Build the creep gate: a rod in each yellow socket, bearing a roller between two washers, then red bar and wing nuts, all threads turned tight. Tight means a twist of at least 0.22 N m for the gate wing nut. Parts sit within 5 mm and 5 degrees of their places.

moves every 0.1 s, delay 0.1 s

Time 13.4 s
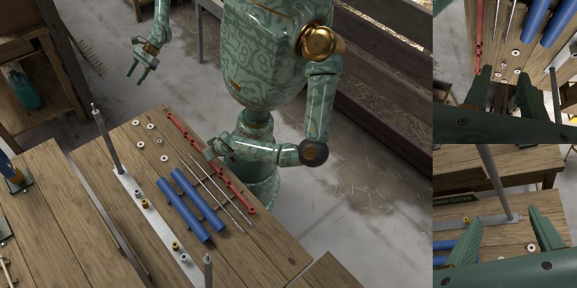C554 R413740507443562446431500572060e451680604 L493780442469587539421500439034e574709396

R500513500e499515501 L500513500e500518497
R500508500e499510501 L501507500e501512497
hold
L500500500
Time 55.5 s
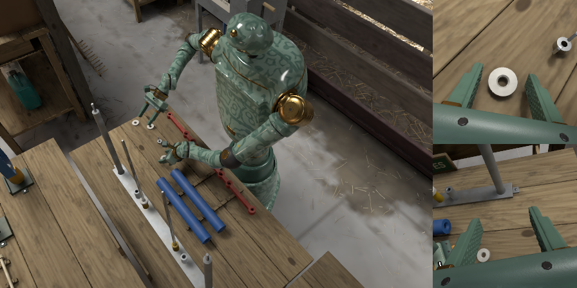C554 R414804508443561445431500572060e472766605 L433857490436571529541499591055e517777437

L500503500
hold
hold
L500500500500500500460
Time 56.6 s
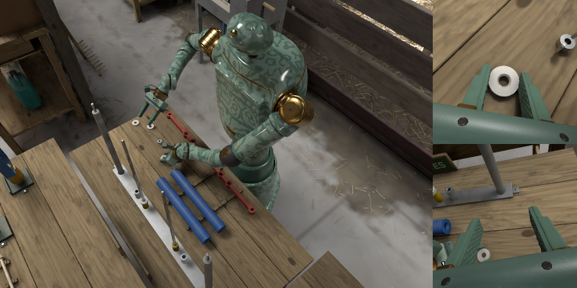C554 R414804508443561445431500572060e472766605 L433858490436571530541499591036e517778439

L501474496499499500500
L503462490500498500500
L507454479500495500500e508491457
L510451468500492500500
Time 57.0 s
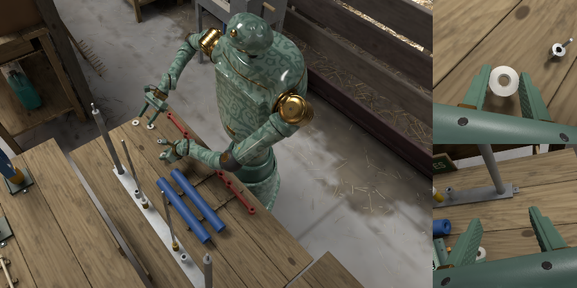C554 R414804508443561445431500572060e472766605 L433848488435571528540500592036e517775430

L512451460500490500500
L513452455500489500500
L514453453500489500500
L515453453500488500500
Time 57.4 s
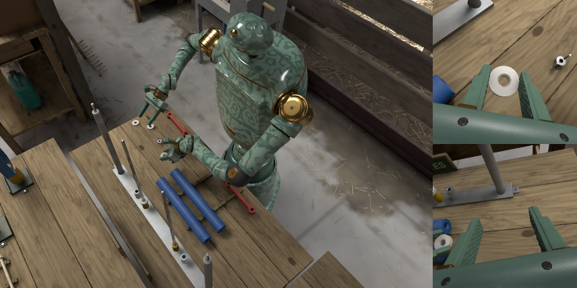C554 R414804508443561445431500572060e472766605 L438828473432571520528500596036e523770411

L515454453500488500500
L515453453500488500500
L515453452500489500500
L515454453500489500500
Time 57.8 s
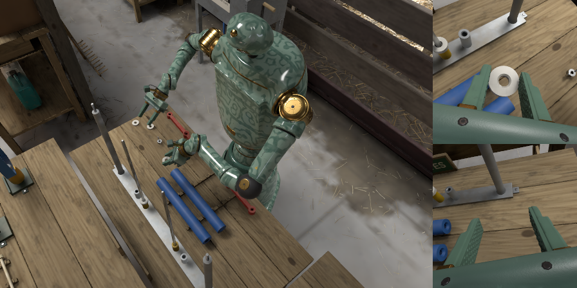C554 R414804508443561445431500572060e472766605 L445809453430571508511500599036e531762396

L515454453500488500500
L515453453500488500500
L515453453500488499500
L515453452500488499500
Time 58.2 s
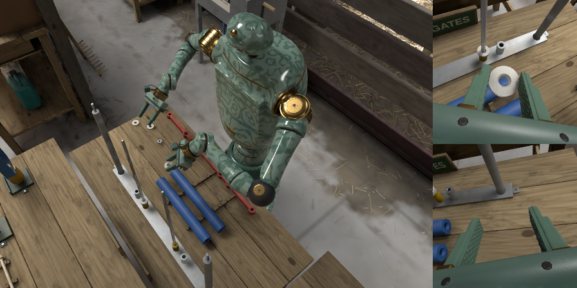C554 R414804508443561445431500572060e472766605 L451789434429570497495499600036e540751384

L515454453499488500500
L516453452499488500500
L516454453500488499500
L516453453500488499500
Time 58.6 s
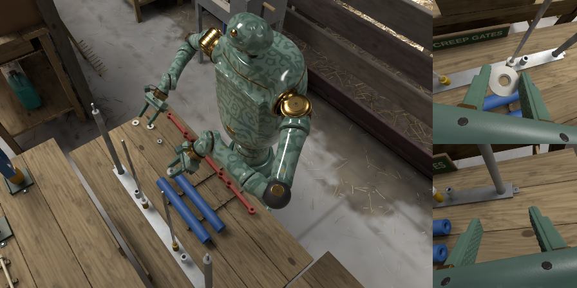C554 R414804508443561445431500572060e472766605 L458770415431570485479500598036e550738376

L515452452500488500500
L516452452500488500500
L516453454500489500500
L513454457500490500500
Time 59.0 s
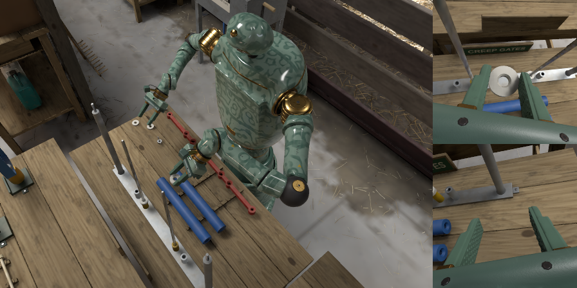C554 R414804508443561445431500572060e472766605 L464750395434571474463500593036e561725372

L507456464500492500500
L501461474500494500500
L496471484
L495481493499499500500
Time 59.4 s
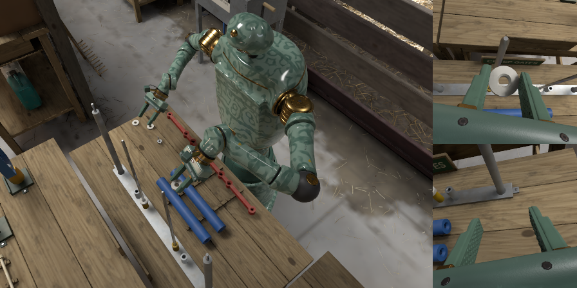C554 R414804508443561445431500572060e472766605 L468732380438571467453499588036e565717372

L497491498
hold
hold
hold
hold
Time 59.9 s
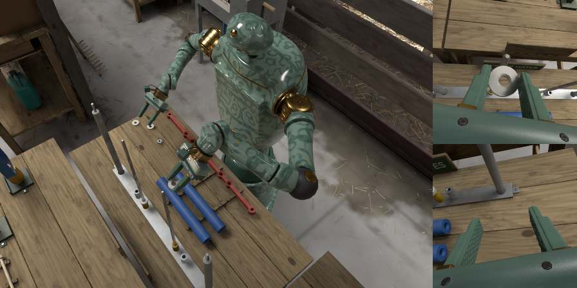C554 R414804508443561445431500572060e472766605 L467728378438571466452500588036e563715372

L495499497
L488499494
L481501491500499499500
L478503489
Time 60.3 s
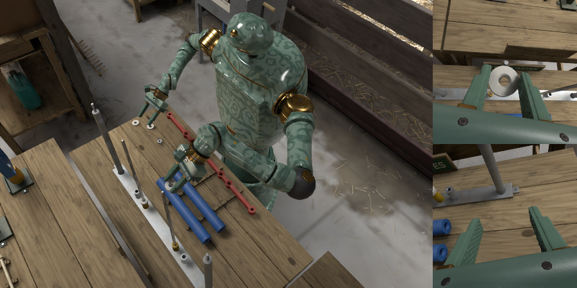C554 R414804508443561445431500572060e472766605 L463728377438571466452500588036e561715372

L483507492500500500500
L492513496
L498522498
L500533499
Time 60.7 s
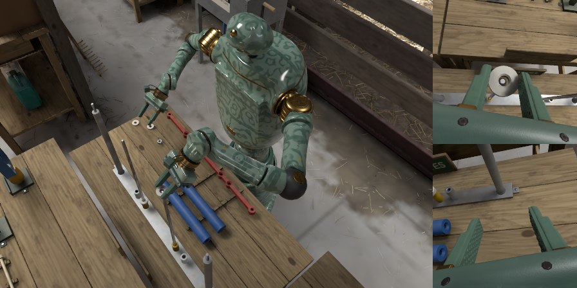C554 R414804508443561445431500572060e472766605 L457732374439571466451500587036e556717373

L500545500
L500553499
L500555499
L500556500
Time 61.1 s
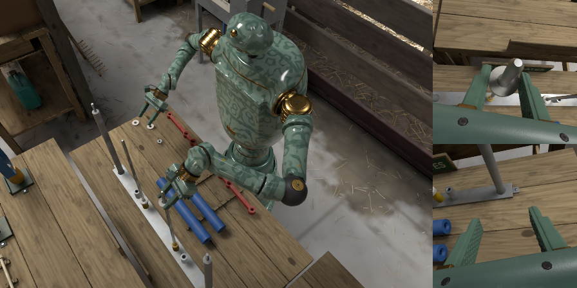C554 R414804508443561445431500572060e472766605 L457751373439571466451500587036e558726373

L500557500
L500557500
L500556499
L500557499
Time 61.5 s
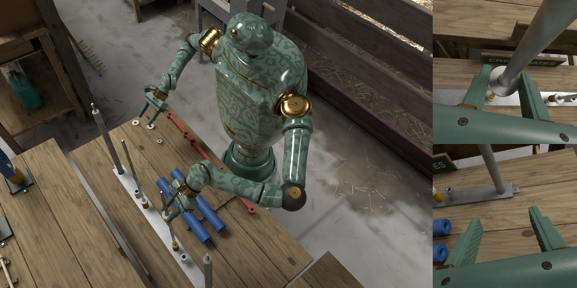C554 R414804508443561445431500572060e472766605 L457775373439571466451500587036e560737374

L500556499
L500557500
L500556500
L501556499
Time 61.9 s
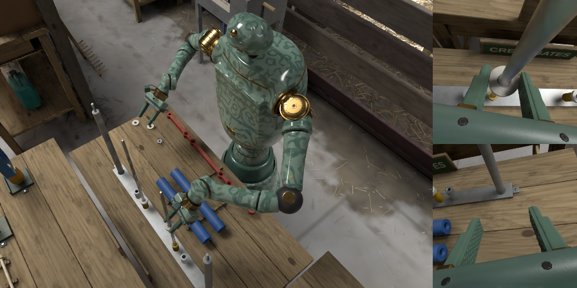C554 R414804508443561445431500572060e472766605 L456799372439571466451500587036e560748377

L500556499
L500555499
L500556500
L500554500
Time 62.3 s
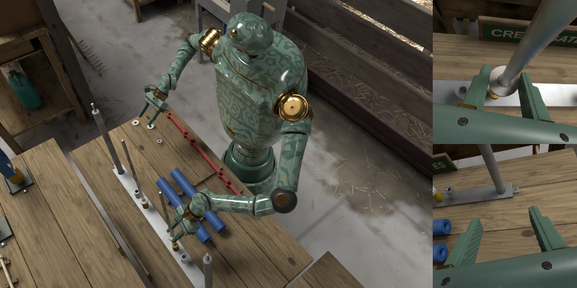C554 R414804508443561445431500572060e472766605 L456823372439571466451500587036e558759382

L499546500
L499536500
L500522500
L500511500
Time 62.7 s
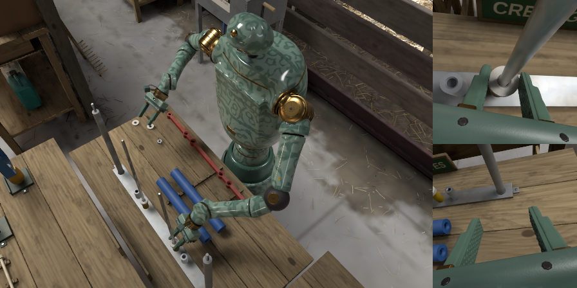C554 R414804507443561445431500572060e472766605 L456841371439571466451500587036e554768388

L500504500
hold
hold
hold
L500500500500500500500
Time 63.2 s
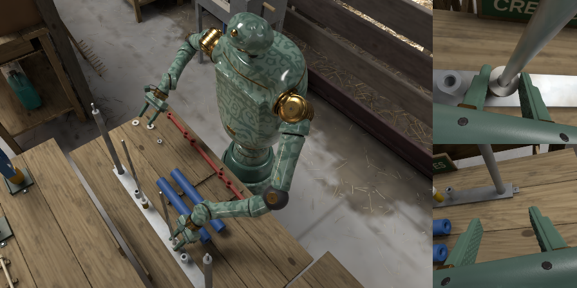C554 R414804508443561445431500572060e472766605 L456842371439571465451500587036e554769389

hold
hold
hold
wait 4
R500500496500502496504 L500500500500500500524
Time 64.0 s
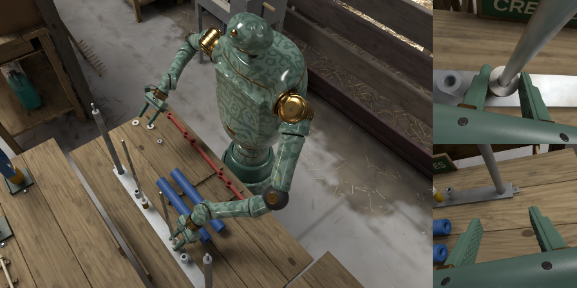C554 R414804508443561445431500572060e472766605 L456842371438571465451500587036e554769389

R501500491500505493500
R503500483499510487500
R506499476499515481500 L501498500
R507498471499517478500 L504499501
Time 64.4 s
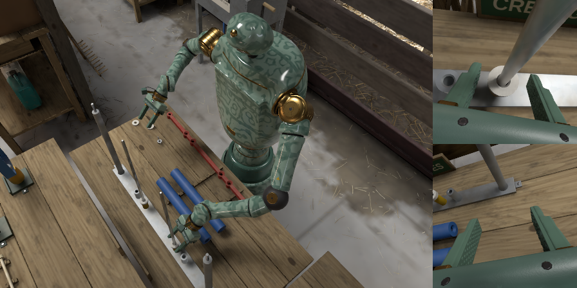C554 R415804503446568450440510579064e469771600 L456842372438571465451500587060e554769389

R508499469499517477500e482533444 L508500504501500499500
R508499468499518476500e483529441 L517498509
R508498468499518476500e483520441 L526494512500500500500
R508497468499518476500e483513444 L535488512499500501500
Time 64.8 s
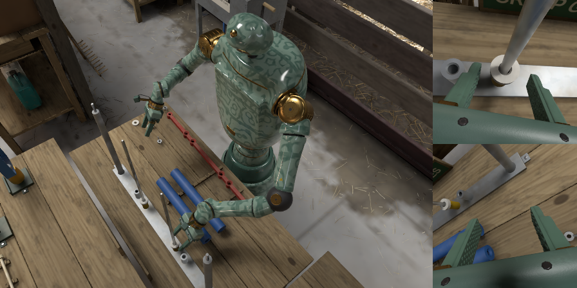C554 R418804490461583461468528591065e462784578 L461842374439572466451500587060e557769388

R510498469499518477500 L540481509499499502500
R516502467499518477500 L545473505499499503500
R523506465499518477500 L547466501498499503500
R534512463499518478500e505507461 L549463500498498503500
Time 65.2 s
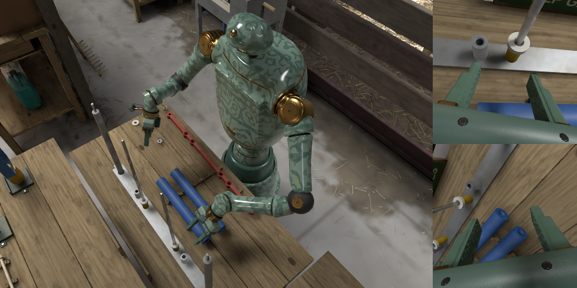C554 R423804476481592466503535594064e456788556 L478833377437569464450500587060e575766385

R543518462498517478500e516511463 L550462500498498503500
R549521460498517479500e523512466 L550463500498498504500
R551522459498517479500e526511468 L549463499
R551522459499516479500e529510469 L547465499499499503500
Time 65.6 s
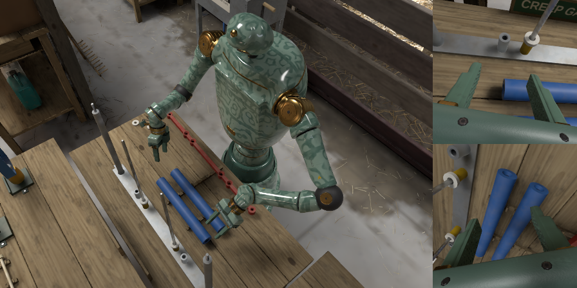C554 R441812459503594466536531588064e461792541 L499817378435565460448500585060e595753382

R550522459498516478500e532509471 L543468499498499503500
R550520458498517479500e533507473 L531476500499499503500
R549521458498517479500e534505475 L520484500499499502500
R547522460498516480500e532503478 L509493499
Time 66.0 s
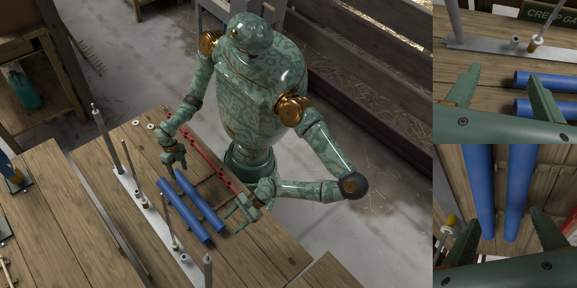C554 R462821442523589461564516575064e473795528 L514805378433562458447500585060e610736383

R541523464498514482500e529501482 L503498499
R531528473498511487500
R519530483498507492500
R508525494499503497500
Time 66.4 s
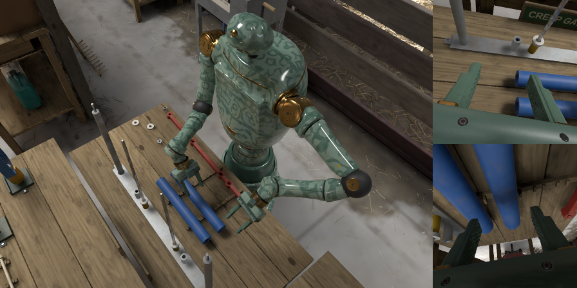C554 R478832428535582455578501563064e485795520 L516805377433561458447500585060e612734384

R501518499
R498510501
hold
R499500501500501500500
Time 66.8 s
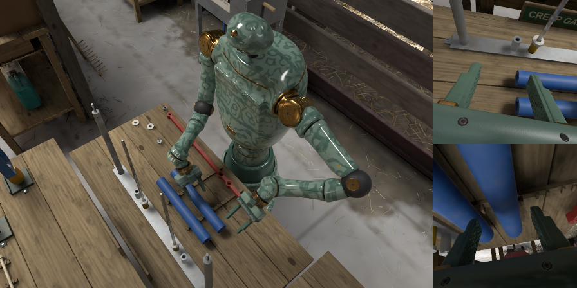C554 R479839427536581454579500562064e486796520 L516805377433561458447500585060e612734384

hold
hold
R500506500
R500513500
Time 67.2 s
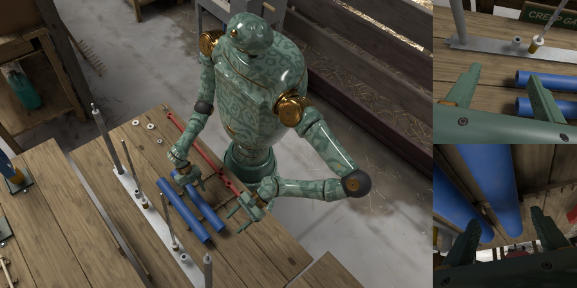C554 R479839427536581454579500561064e486796520 L516805377433561458447500585060e612734384

R500522500
R500527500
R501527500
R501523501
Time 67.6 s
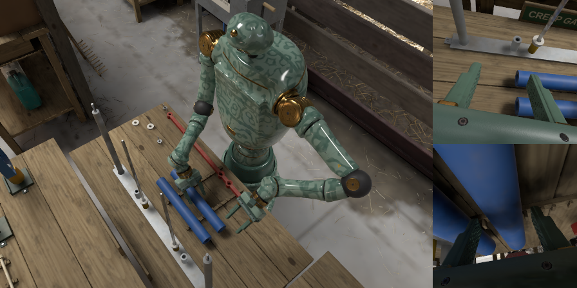C554 R479848427536581454579500561064e486795519 L516805377433561458447500585060e612734384

R500516501
R500509501
hold
hold
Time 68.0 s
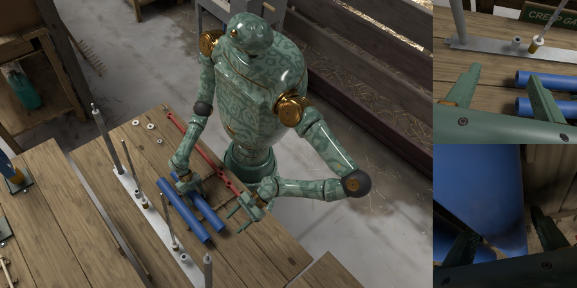C554 R479854427536581454579500561064e486795518 L516805377433561458447500585060e612734384

hold
R500500500
R500500500500500500460
R500500500500500500460
R500499500500500500460
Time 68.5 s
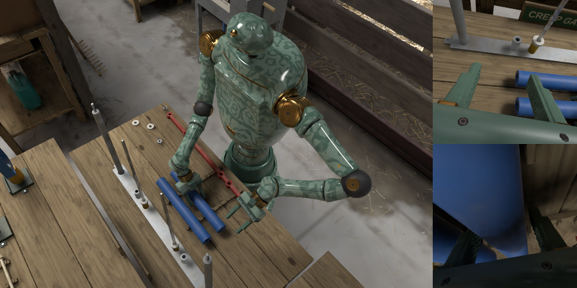C554 R479855427536581454579500561047e486795518 L516805377433561458447500585060e612734384

R500499500500500500490
R500499500500500500490
R500499500500500500490
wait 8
R500493500
R500485500
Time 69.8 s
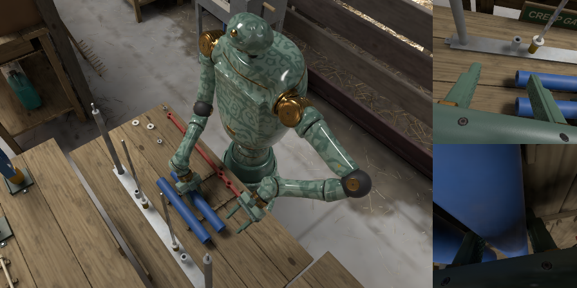C554 R479854427536581454579500561047e486795518 L516805377433561458447500585060e612734384

R499470501499498501500
R497455501499496503500e501502503
R491442502499493509500e496499500
R485436504499488514500e488496496
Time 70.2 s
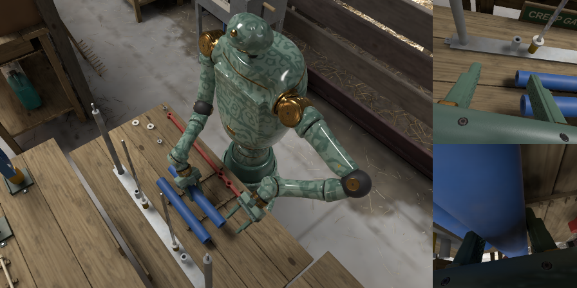C554 R478840427534582454577503564047e486796520 L516805377433561458447500585060e612734384

R480435505498484518500e480493491
R477435505498482520500e476490488
R476435505498482521500e473486484
R475433505498481522500e471482482
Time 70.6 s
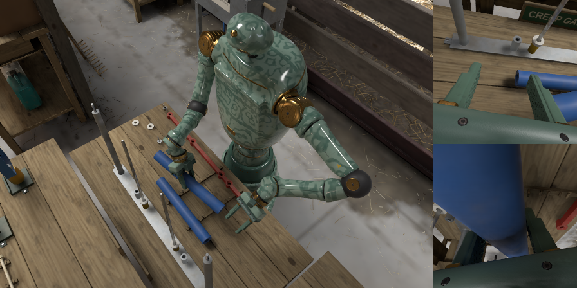C554 R470814429521589459557523579047e479793517 L516805377433561458447500585060e612734384

R475434505498481522500
R475433504498482522500e455471484
R475434504498482522500e436457492
R474432504498481523500e424440499
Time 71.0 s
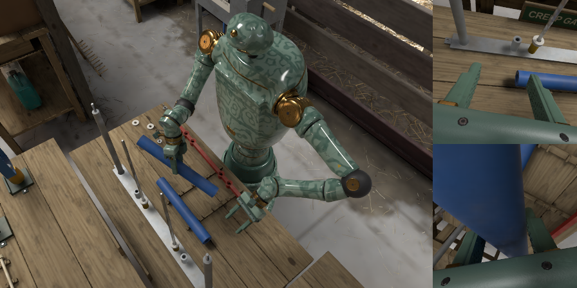C554 R460787431503591460525538589047e465784510 L516805377433561458447500585060e612734384

R474434505498481522500e431431503
R475433505498482521500e444429504
R475432505498482521500e461436502
R475431504498482522500e471439503
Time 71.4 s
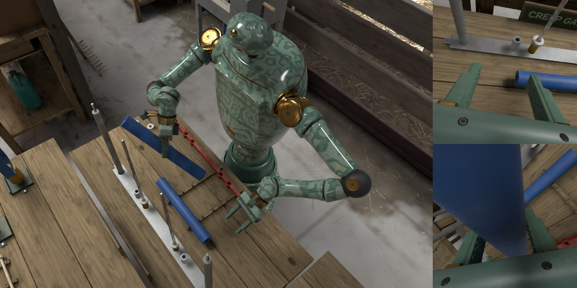C554 R450759433486589456488543590047e438758510 L516805377433561458447500585060e612734384

R476431504497481522500e480447503
R476431503497482522500e485451505
R477432503497482522500e490457505
R477430503497482522500e494462503
